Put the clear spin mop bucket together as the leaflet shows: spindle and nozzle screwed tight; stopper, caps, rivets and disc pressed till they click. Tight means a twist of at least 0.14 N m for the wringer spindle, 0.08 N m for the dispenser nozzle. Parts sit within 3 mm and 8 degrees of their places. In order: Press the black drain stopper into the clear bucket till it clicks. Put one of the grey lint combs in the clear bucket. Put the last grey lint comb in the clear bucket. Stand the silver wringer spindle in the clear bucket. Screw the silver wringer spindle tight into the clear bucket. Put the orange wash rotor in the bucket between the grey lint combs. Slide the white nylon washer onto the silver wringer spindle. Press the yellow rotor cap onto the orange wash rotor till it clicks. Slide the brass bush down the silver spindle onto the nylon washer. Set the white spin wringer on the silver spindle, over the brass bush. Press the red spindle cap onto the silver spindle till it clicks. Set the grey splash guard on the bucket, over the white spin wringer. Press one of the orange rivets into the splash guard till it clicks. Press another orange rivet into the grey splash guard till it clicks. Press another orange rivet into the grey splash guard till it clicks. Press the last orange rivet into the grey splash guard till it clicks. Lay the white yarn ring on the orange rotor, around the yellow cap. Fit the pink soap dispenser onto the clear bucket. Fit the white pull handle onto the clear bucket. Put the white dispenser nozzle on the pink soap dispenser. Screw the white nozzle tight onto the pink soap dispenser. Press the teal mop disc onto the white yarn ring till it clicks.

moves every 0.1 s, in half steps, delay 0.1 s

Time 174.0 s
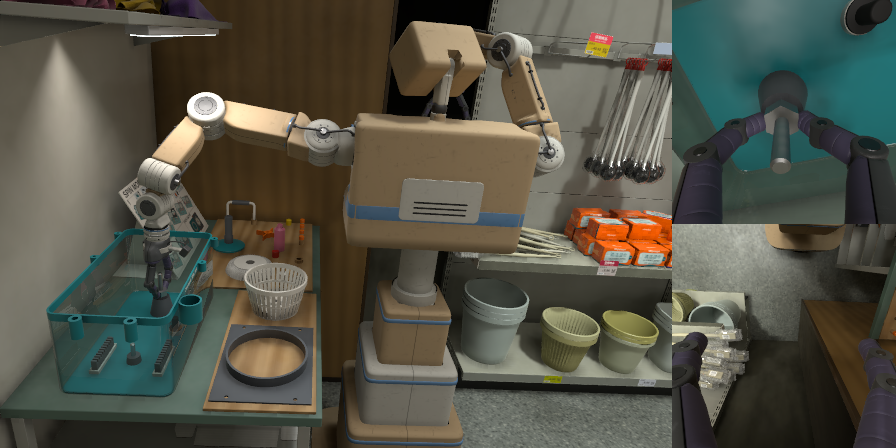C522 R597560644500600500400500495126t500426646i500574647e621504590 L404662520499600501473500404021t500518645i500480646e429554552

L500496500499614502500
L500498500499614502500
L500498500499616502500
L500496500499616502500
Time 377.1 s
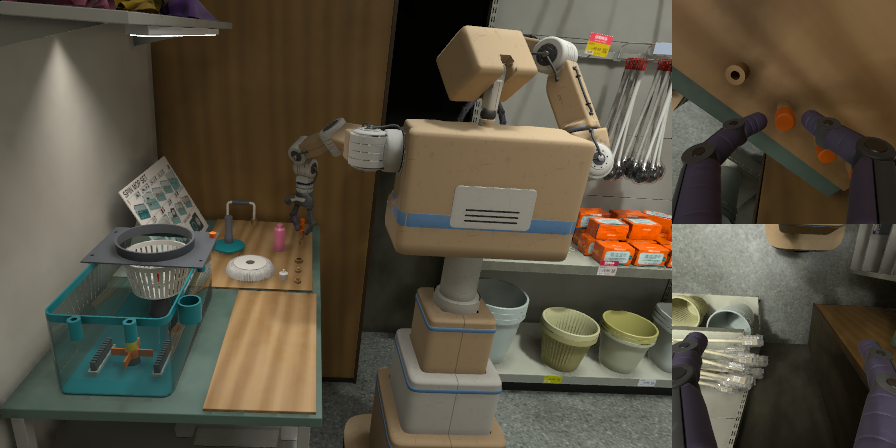C522 R624561638500600500400500494126t500426646i500574647e649504583 L485668654500600500426500567026t500522646i500479647e512573611

Lt500496500i500505500
Lt500496500i500505500
Lt500496500i500505500
Lt500496500i500505500
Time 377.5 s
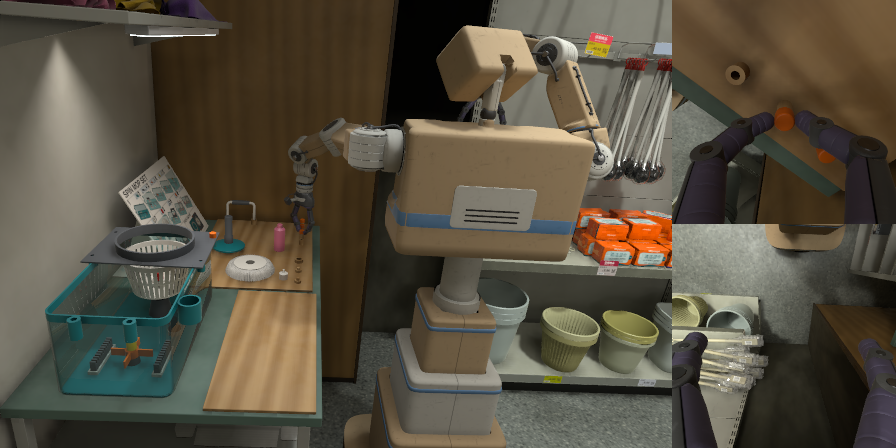C522 R624561638500600500400500494126t500426646i500574647e649504583 L485668654500600500426500567015t500517646i500485647e512573611

Lt500498499i500505498
Lt500492497i500514494
Lt500485494i500522489
L504492495500498500500t500483492i500524488
L503468490t500483492i500524488
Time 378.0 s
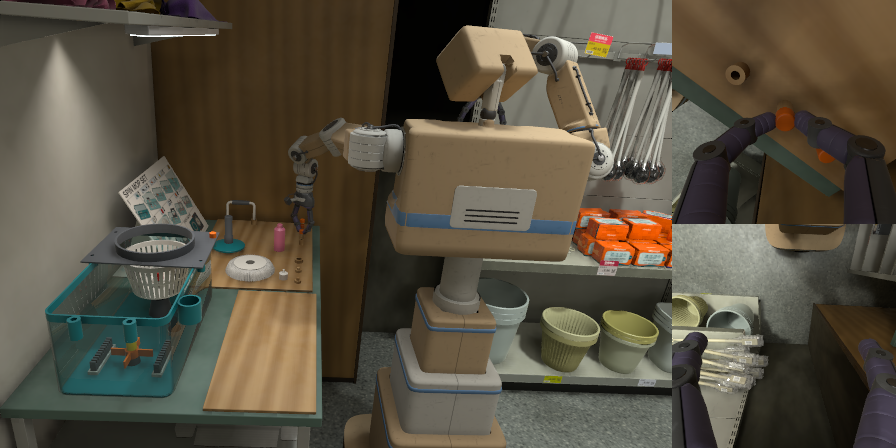C522 R624561638500600500400500494126t500426646i500574647e649504583 L485668654500600500426500567012t500516646i500487646e512573611

L502442478500494500500
L502434447500484500500t500484493
L500434418500472500500
L499434403500466500500
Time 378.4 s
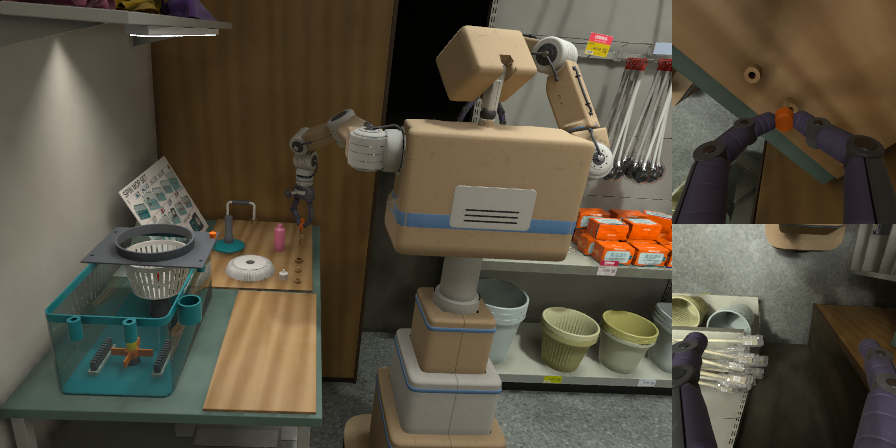C522 R624561638500600500400500494126t500426646i500574647e649504583 L485659650500600500422500562011t500515645i500487646e519564613

L499436401497466500500
L497438399497466500500e535446492
L497438399497466500500
L499438401498466499500
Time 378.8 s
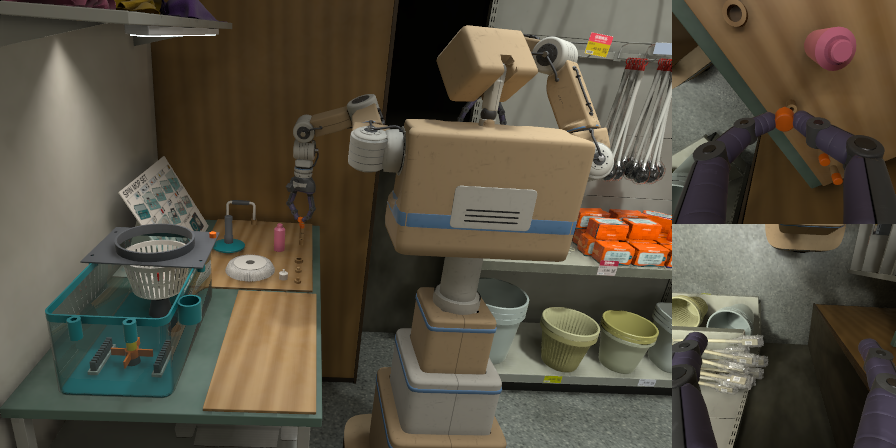C522 R624561638500600500400500494126t500426646i500574647e648504583 L484646630499600501409499541011t500515645i500487646e531552613

L498438402497466497500
L494440400496466499500
L492444400496466499500
L487448396497466500500
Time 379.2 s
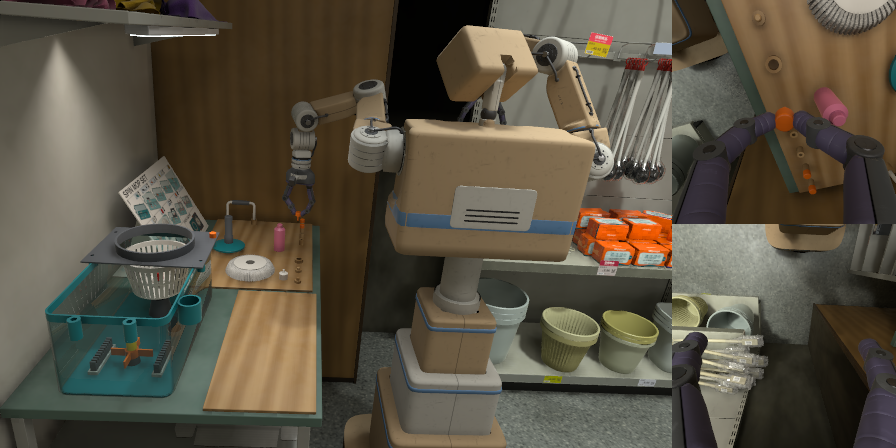C522 R624561638500600500400500494126t500426646i500574647e649504583 L484634609499600501402499517011t500515645i500487646e533542610

L483450395498466499500
L478454394497466497500e452456479
L474460396496466499500e443458474
L468466394497466500500
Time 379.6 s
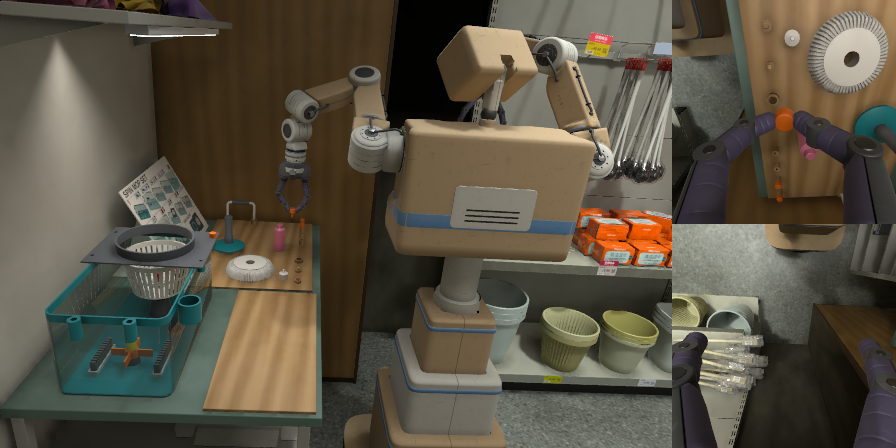C522 R624561638500600500400500494126t500426646i500574647e648504583 L480624588499600501400499492011t500515645i500487646e526532606

L462470391497464500500
L458476393498466499500
L454480395497466497500
L450484397497466500500
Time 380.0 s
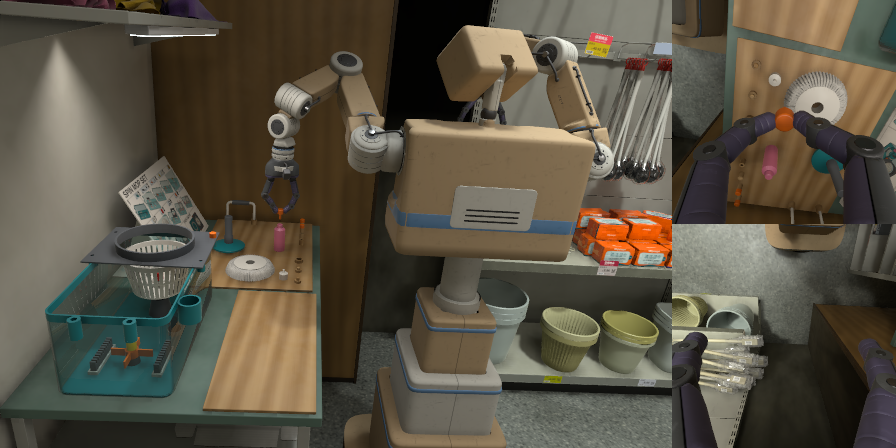C522 R624561638500600500400500494126t500426646i500574647e649504583 L473618567499600501405500468011t500515645i500487646e510525598

L449490398497466500500
L446494399497466500500
L443496399497466500500
L444496405499466502500
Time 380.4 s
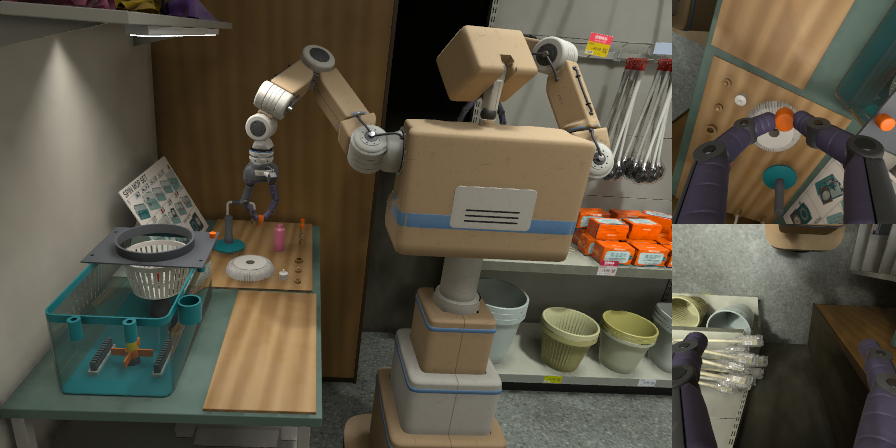C522 R624561638500600500400500494126t500426646i500574647e649504584 L462616545500600500417500445011t500515645i500487646e490523585

L442496403499466502500
L444498405499466502500
L442498403499466502500
L442496403499466502500
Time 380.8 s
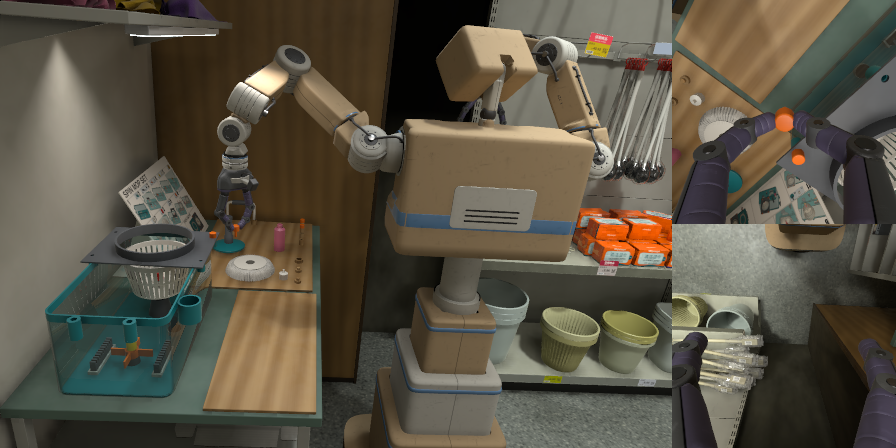C522 R624561638500600500400500494126t500426646i500574647e649504584 L451616527501600500430501428011t500515645i500487646e476524567

L446498409500468503500
L458506429500476503500e469526431
L473514452499484502500e477528458
L486510476
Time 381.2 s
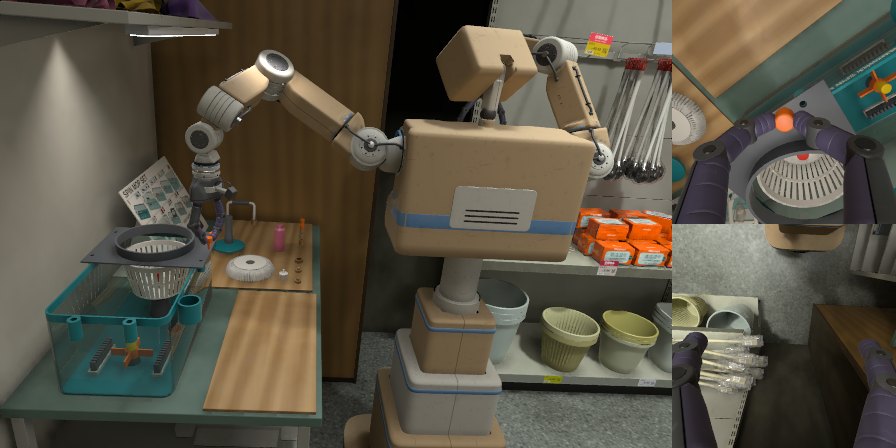C522 R624560638500600500400500494126t500426646i500574647e649504584 L438617506501600501451501413011t500515645i500487646e468528548

hold
hold
L503496497500498503500
hold
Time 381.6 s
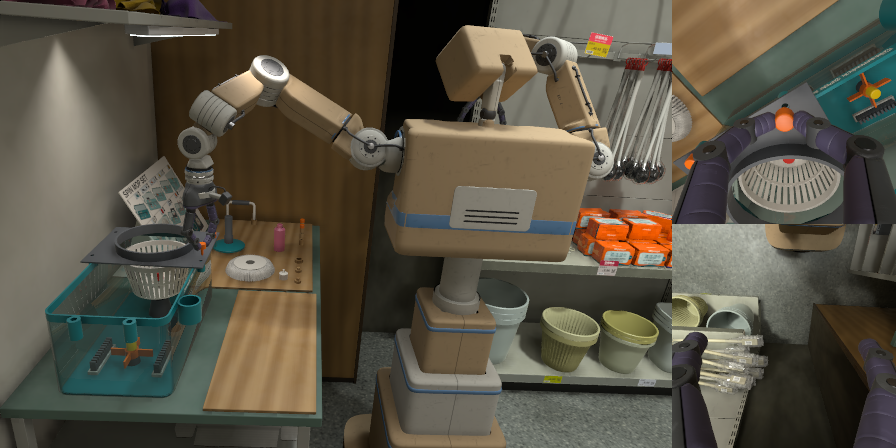C522 R624561638500600500400500494126t500426646i500574647e649504584 L436618503501600500454500411011t500515645i500487646e466530545

hold
hold
hold
L502498501
